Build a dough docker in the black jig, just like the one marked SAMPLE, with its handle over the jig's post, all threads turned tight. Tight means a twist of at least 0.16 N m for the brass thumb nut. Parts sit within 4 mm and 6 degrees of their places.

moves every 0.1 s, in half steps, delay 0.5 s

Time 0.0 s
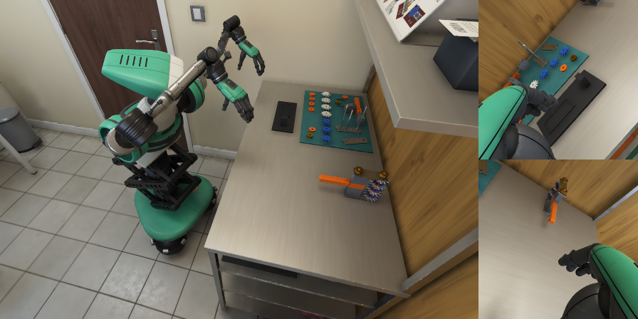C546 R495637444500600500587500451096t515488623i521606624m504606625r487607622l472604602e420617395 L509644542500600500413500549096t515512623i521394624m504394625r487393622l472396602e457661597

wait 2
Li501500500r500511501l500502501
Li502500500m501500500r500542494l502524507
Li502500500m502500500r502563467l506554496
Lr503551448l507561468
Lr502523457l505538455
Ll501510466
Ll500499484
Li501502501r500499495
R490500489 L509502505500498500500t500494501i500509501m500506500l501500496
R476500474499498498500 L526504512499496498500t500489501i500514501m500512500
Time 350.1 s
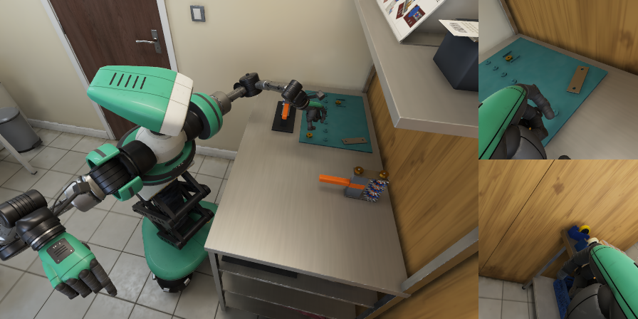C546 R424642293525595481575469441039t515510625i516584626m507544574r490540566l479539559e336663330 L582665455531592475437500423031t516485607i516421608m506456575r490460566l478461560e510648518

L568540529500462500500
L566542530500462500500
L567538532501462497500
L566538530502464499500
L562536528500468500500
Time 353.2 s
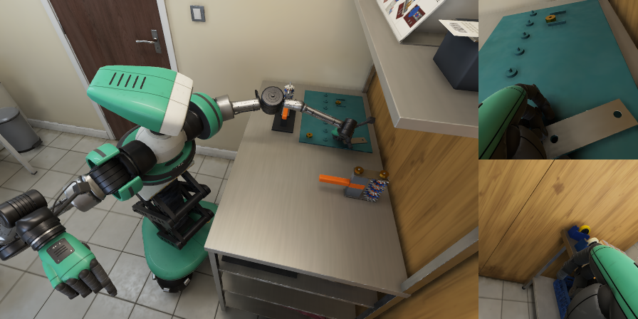C546 R424642293525595481575469441039t515510625i516584626m507544574r490540566l479539559e336663330 L627703476541591504510500400029t516484607i516423608m506456575r490460566l478461560e530645477

Lt499498499i500504498m500500498r500500498l501500499
Li500503498m500500497r500500497l501500498
Lt500496499i501504499m500500497l501500497
Lt501495499i501505499m500500497r500500497
Li501506498m500500497l500500498
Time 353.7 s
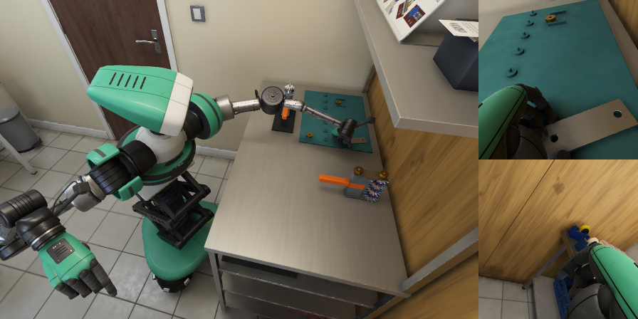C546 R424642293525595481575469441039t515510625i516584626m507544574r490540566l479539559e336663330 L627702476541591504510500400022t517479607i517429608m506456575r490460566l478461560e530645477

Lt500494498i501507498m500500497r500499498l500499498
Lt500493498i501508498m500500497r500499498
Lt500492497i501508497m500500497r500499497l500499498
Lt500495498i501506498m500500497l500499498
Lm500500497r500499497l500499498
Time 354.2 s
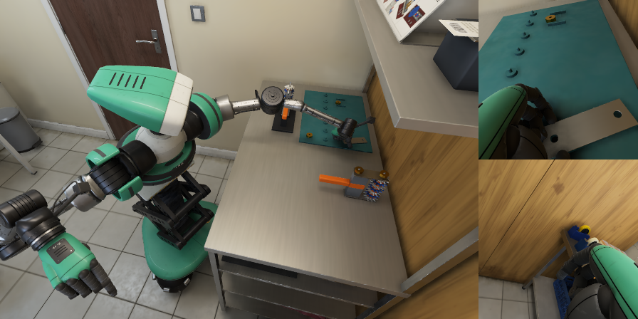C546 R424642293525595481575469441039t515510625i516584626m507544574r490540566l479539559e336663330 L627702476541591504510500400022t517479607i517429608m506456571r490460563l479461557e530645477

Lm500500497l500499498
Lm500499498r500499498l500499498
hold
Lm500499499r499499498l500500499
L499500503500504500500
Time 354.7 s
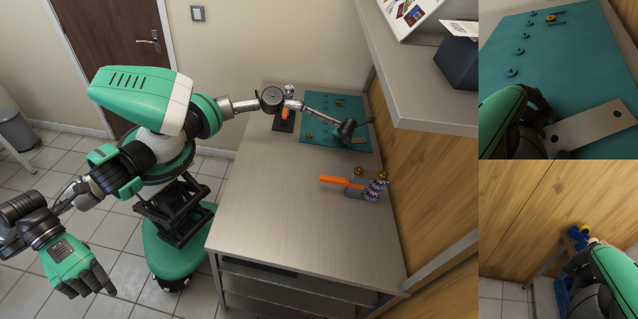C546 R424642293525595481575469441039t515510625i516584626m507544574r490540566l479539559e336663330 L627702476541591504510500400022t517479607i517429608m507456566r490459559l478459554e530645477

L496500506500510500500
L494500510500518500500
L491500513500526500500
L490498516500532500500t499494498i500507498
L488498517499536498500
L490498516497538499500i501506498
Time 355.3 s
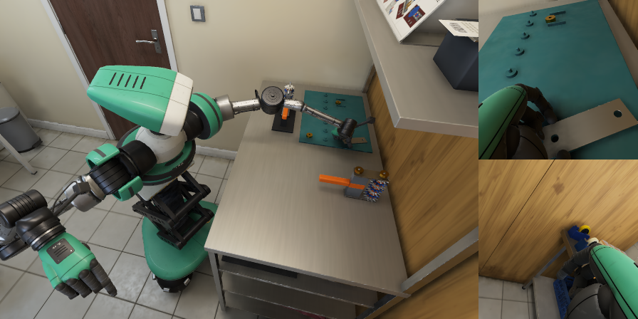C546 R424642293525595481575469441039t515510625i516584626m507544574r490540566l479539559e336663330 L627702476541591503508500400022t517479607i517429608m506455563r490457556l478458551e530644479

L490498516500538500500
L492498515500538500500
L494498514499538498500
L494498516499538498500
L494498516499538498500
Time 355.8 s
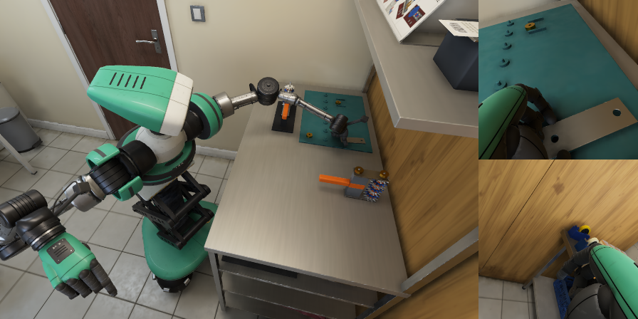C546 R424642293525595481575469441039t515510625i516584626m507544574r490540566l479539559e336663330 L625703479540591493482500402022t517479607i517429608m506455563r490457556l478458551e524643497

L496498515499538498500
L496496515499536498500
L497496512499536498500
L497498512500536500500
L498498510500530500500
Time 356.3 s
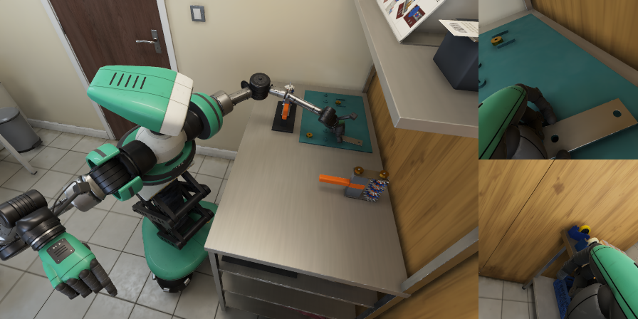C546 R424642293525595481575469441039t515510625i516584626m507544574r490540566l479539559e336663330 L623703483535592480449500414022t517479607i517429608m506455563r490457556l478458551e516648511

L500498509499522498500
L500498504499514498500t500497499i500503499
Lt499500500i500501500
L498498501500502500500t500501500i500499500
Lt500502500i500498500
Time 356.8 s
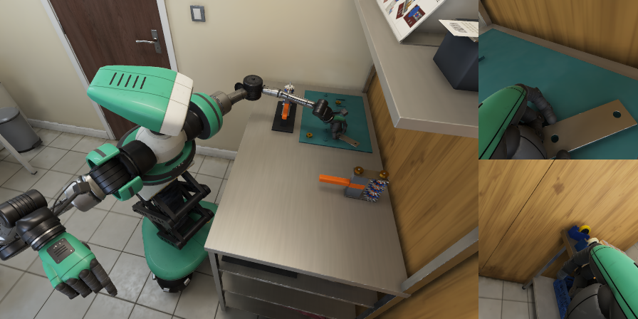C546 R424642293525595481575469441039t515510625i516584626m507544574r490540566l479539559e336663330 L621703486526592470424500435022t517479607i517429608m506455563r490457556l478458551e510654518

Lt500503500i500497500
Lt499506501i499493500m500501505r500502504l501502502
Lt499504500i499494499m500502507r500501504l500501503
Lm500502507r500502507l501502506
Lm500500506
